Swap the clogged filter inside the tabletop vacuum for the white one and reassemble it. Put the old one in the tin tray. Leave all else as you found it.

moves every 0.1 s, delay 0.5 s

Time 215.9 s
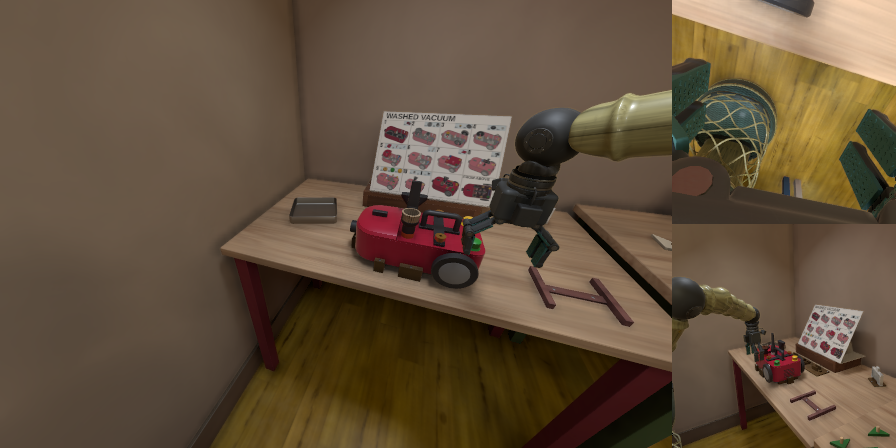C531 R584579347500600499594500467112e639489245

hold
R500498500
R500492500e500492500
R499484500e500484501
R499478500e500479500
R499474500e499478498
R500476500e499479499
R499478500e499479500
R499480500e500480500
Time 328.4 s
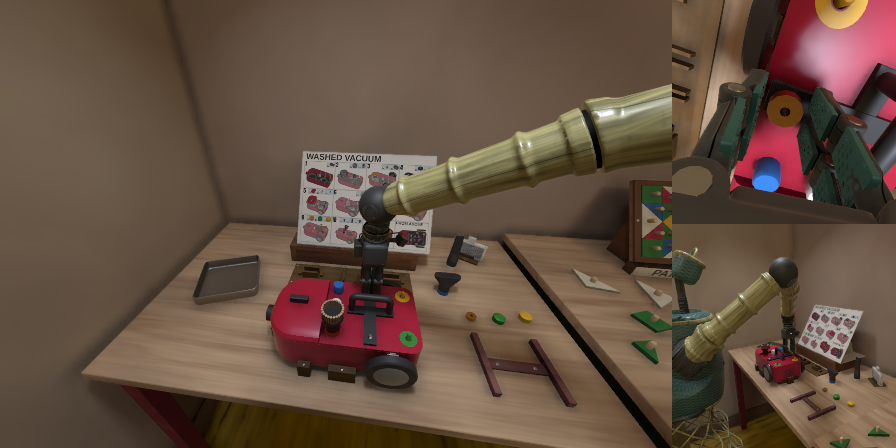C531 R524618367500600500492500400038e606501302

R500500499500491500500
R500500500500476500500
R500500500500462500500e518519506
R500500500500453500500e522526508
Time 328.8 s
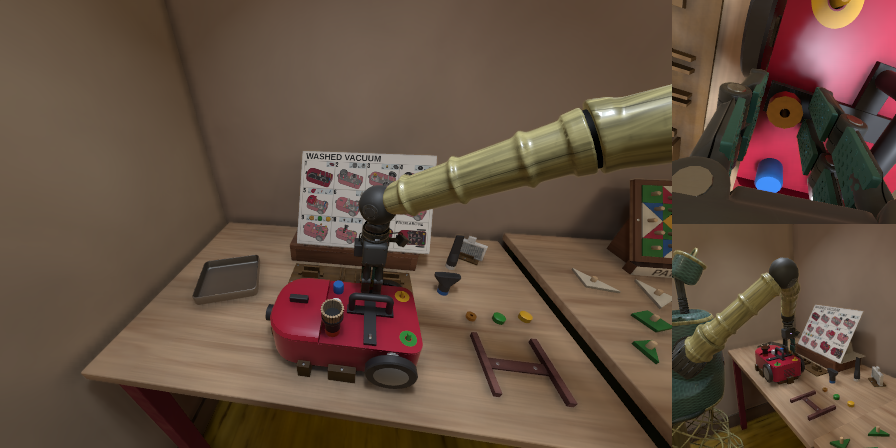C531 R524618367500600500491500400038e606501302

R500500500500449500490e520526508
R500500500500447500500e518526508
R500500500500446500500e517525507
R499500501500447499500e514524507
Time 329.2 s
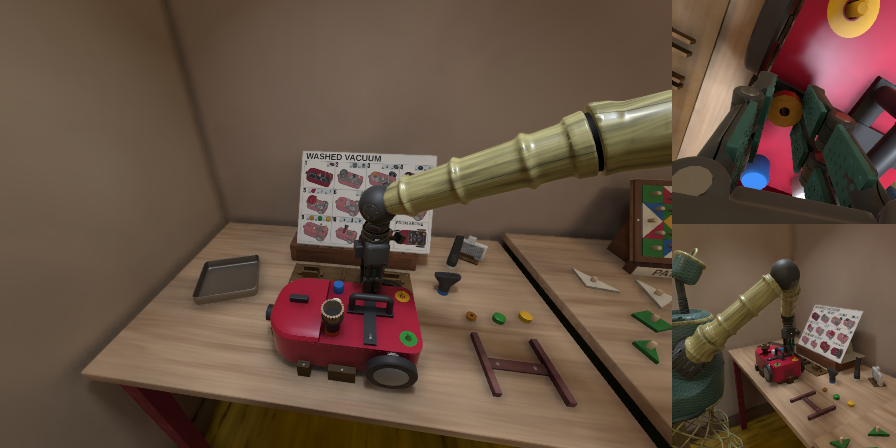C531 R524618367500600500515500401025e608503303

R499500501500447499500
R499500501500447499500e511522506
R499500501500447499500
R499500501500447499500e508520506
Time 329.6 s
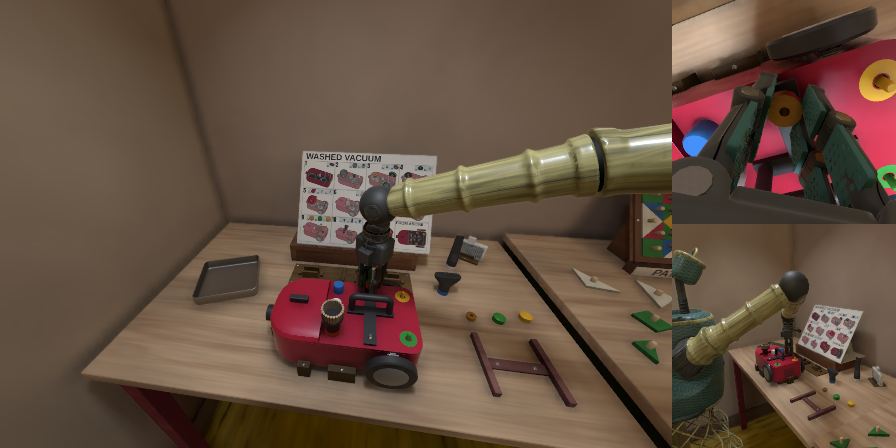C531 R524618367499600500586501449025e618516306

R499500501500448499500e508521506
R499500501500448499500
R499500501500449499500e504516505
R499500501500450499500e505518505
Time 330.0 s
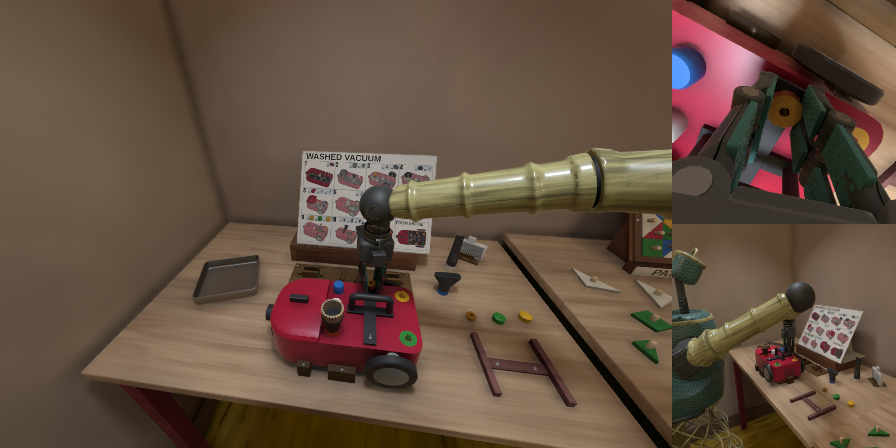C531 R524618367500600500596501528024e623526309

R499500501500449500500
R498500501500449500500e504515504
R498500501501449500500e504517504
R498500500500449500500e504515503
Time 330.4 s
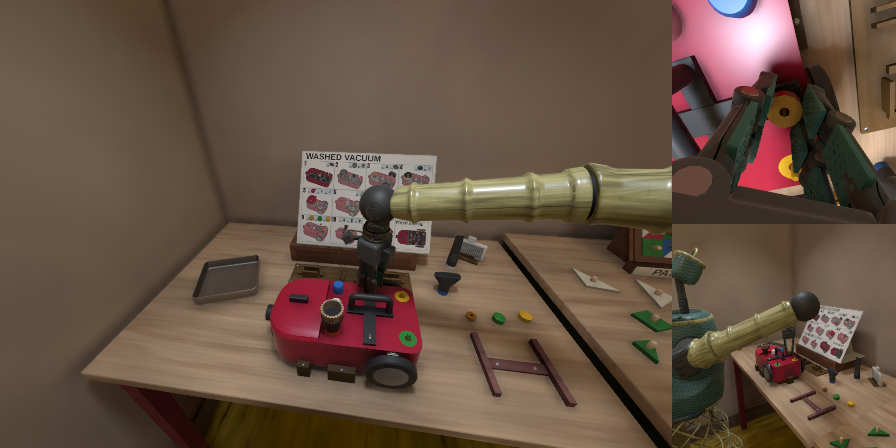C531 R524618367500600499556501583024e626532310

R498500500500449500500e503514503
R498500500500449500500e503514503
R498500500500449500500e503514503
R498500500500450500500e502513503
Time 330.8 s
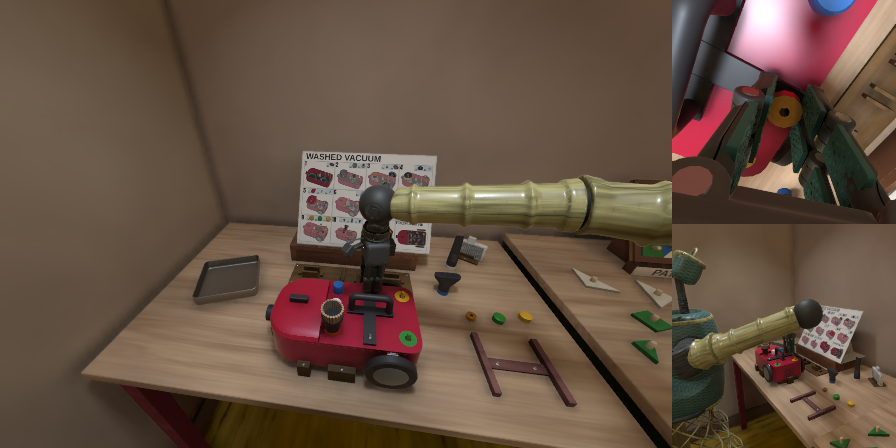C531 R524618367500600499483501598024e628540312

R498500500500449500500e503512502
R498500500500449500500e502511502
R499500500500449500500e500511503
R499500500500454500500e501510502
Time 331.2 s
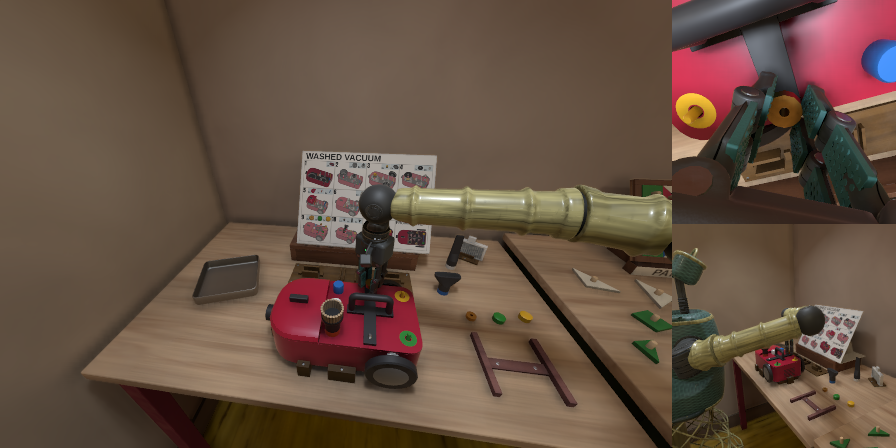C531 R524618367500600500413500550024e630547314

R499500500500460500513e501510502
R499500500500475500500
R499500500500492500500
R499500500500512500500
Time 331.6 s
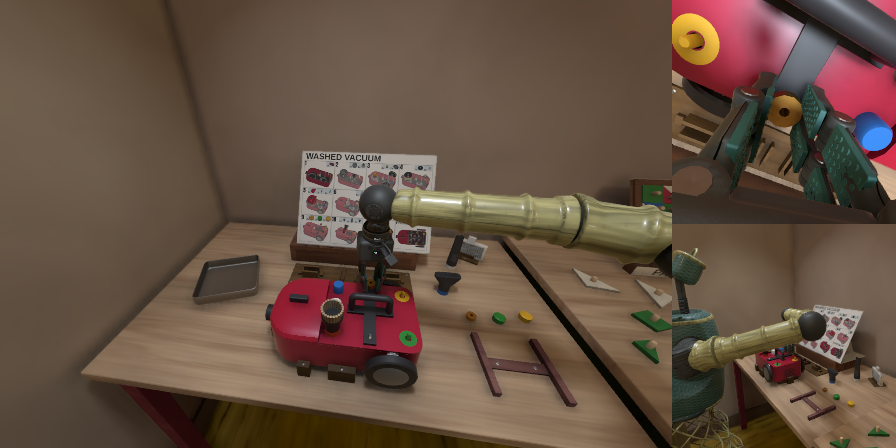C531 R524617367500600500401500485024e631551314

R499500500500529500500e499494499
R500500500500540500500e499493499
R500500500500547500500e499490498
R500499499500550500500e498488498
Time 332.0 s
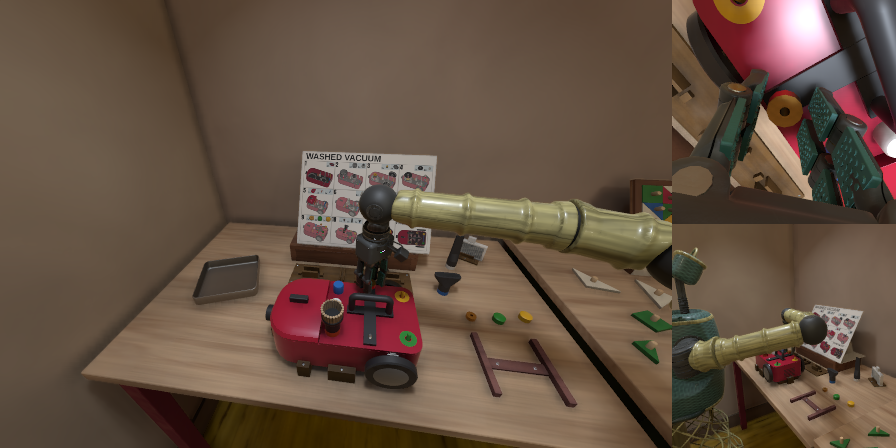C531 R524618367500600500420500441038e632555315

R499500499500550500500e498488498
R499500500500550500500e497487498
R500500500500551500500e496487498
R500499500500551500500e498487497
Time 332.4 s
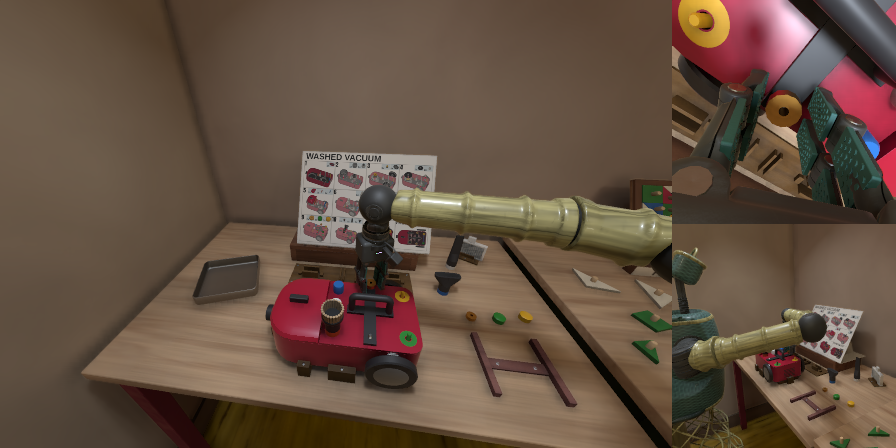C531 R524618367500600500400500493038e631552314

R500499500500550500500e497486497
R500500499500550500500e497486497
R499500500501551500500e496486497
R500499500500551500500
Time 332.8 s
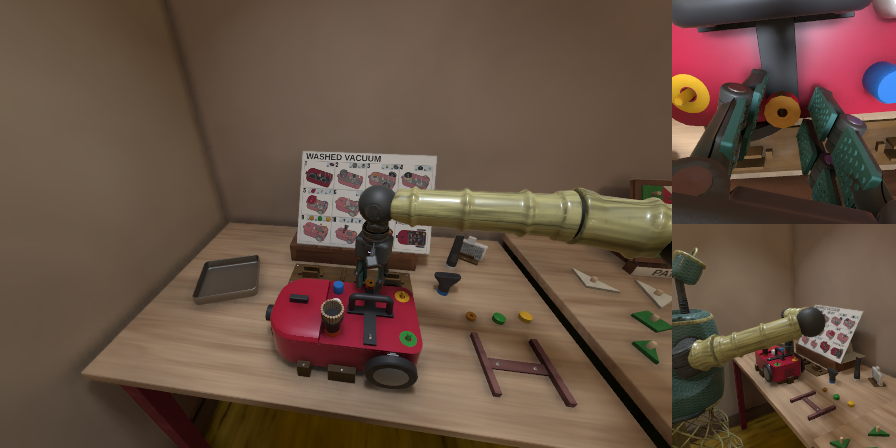C531 R524618367500600500424500565038e630546313

R500499500500551501500e496484496
R500499500500550500500e496486497
R500500499500550500500e495485497
R500500500500551500500e494483496
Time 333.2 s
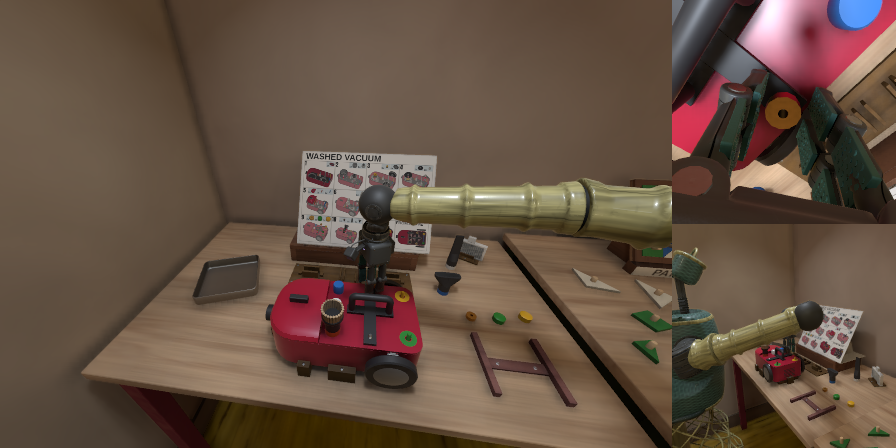C531 R524618367500600500481500598038e629541312

R499500500500552500500e493482496
R499499500500553500500e492481495
R500499500500553500500e491480495
R500499500500553500500e491479494
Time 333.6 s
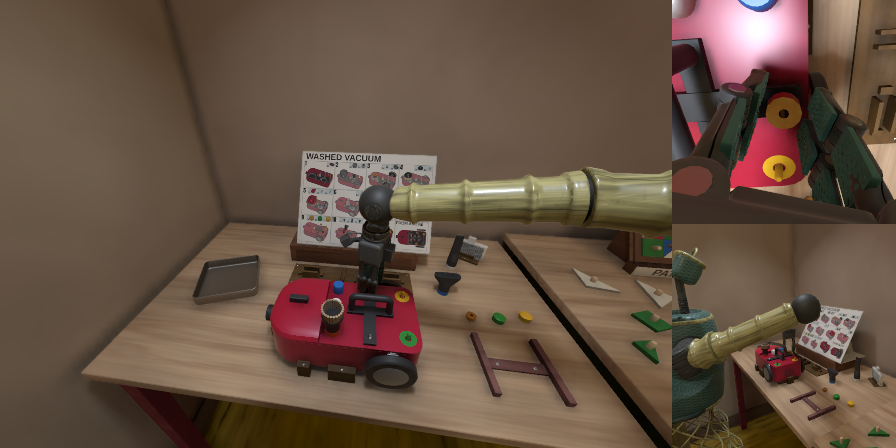C531 R524618367500600500555500583038e627535311

R500499500501553500500e490478494
R500500499501553501500
R500500500500553501500e486477493
R499499500500553500500e485479494
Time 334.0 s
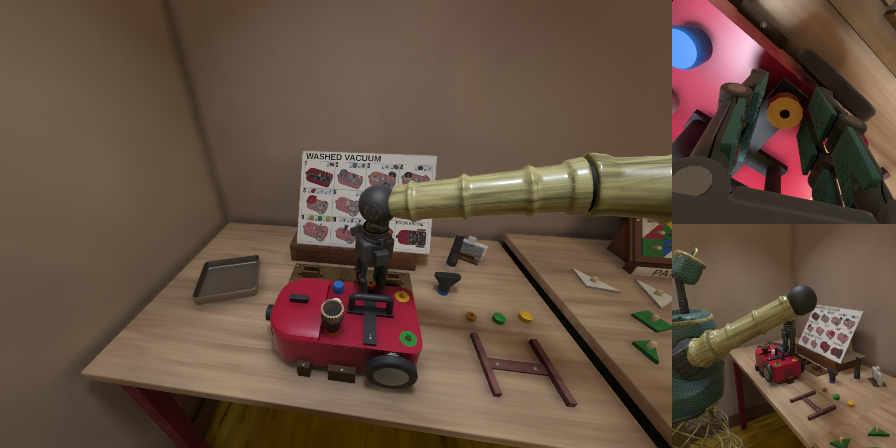C531 R524618367500600499600500509038e622524309

R500499500500553500500
R500500500500551500500e482475493
R500499500500546500500
R500500500500537501500e485483494
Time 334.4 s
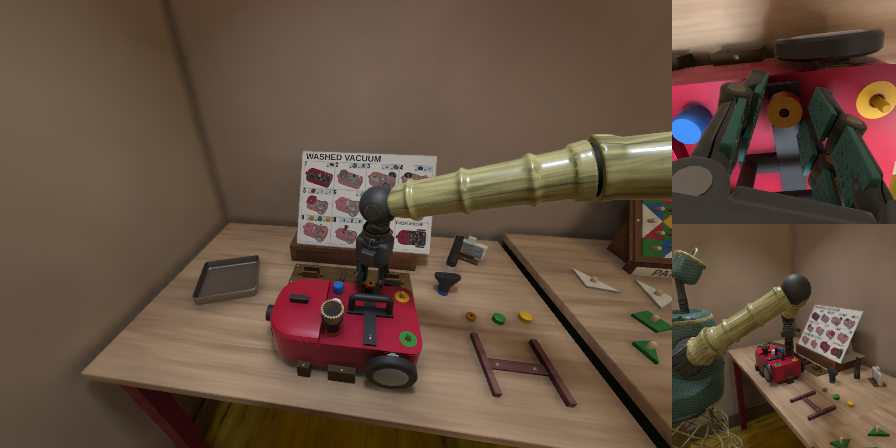C531 R524618367500600500575500434038e617514306

R500500500501520500500
R500500499500506500500
hold
hold
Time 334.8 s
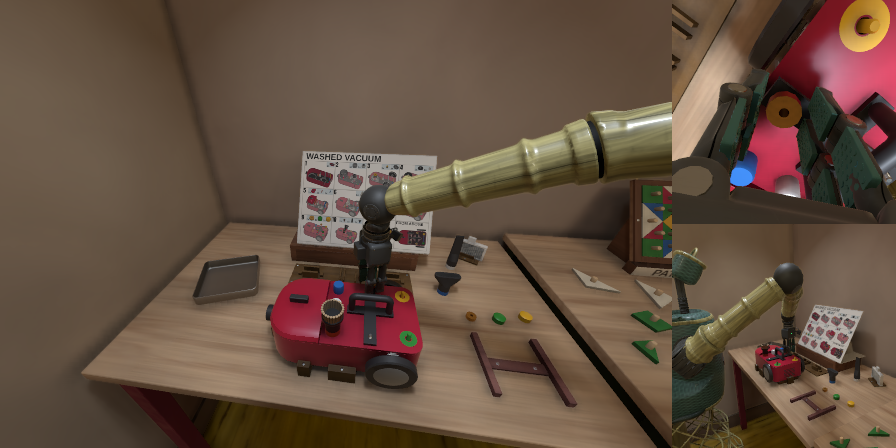C531 R524618367500600500508500400038e609504303

R499500501500499500480
R499500501500497500500
R500500500500484500500e508509503
R500500500500469500500e515517506
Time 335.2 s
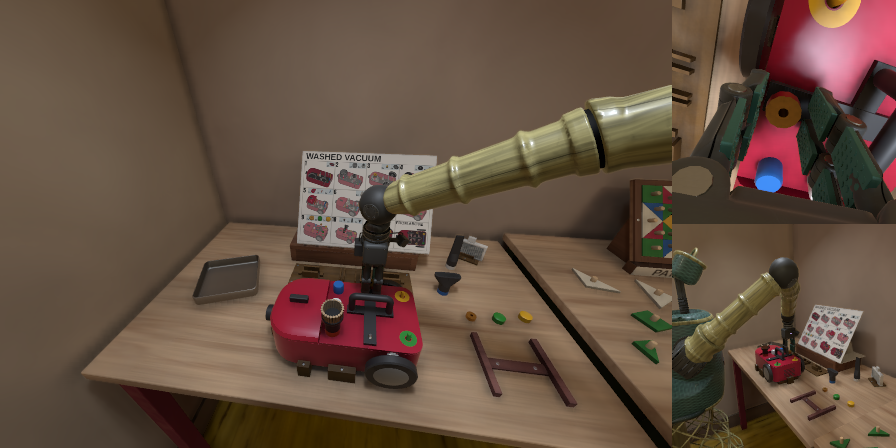C531 R524618367500600500489500401038e607501302

R500500500500457500500e518523508
R500500501500449500500e519525508
R499500501500447500490e518526508
R499500501500447500500e517526508
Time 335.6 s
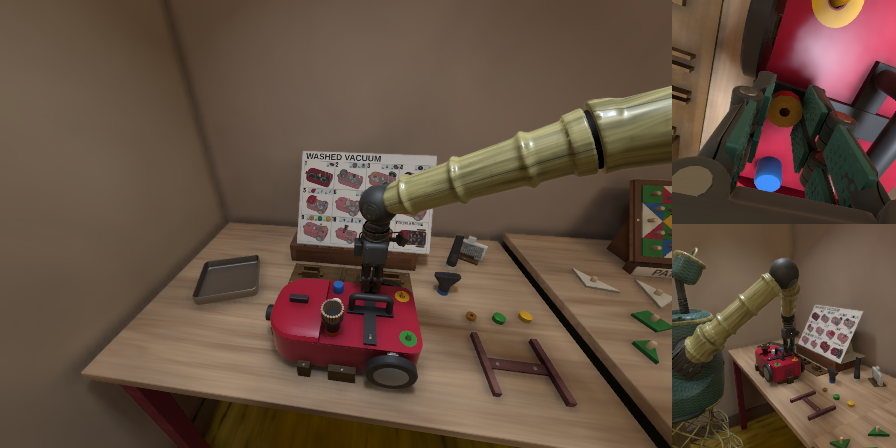C531 R524618367500600500500500400025e608503303

R499501501500447500500e515525507
R499501501500447499500e513523506
R499501501500447499500e511523507
R499501501500446500500
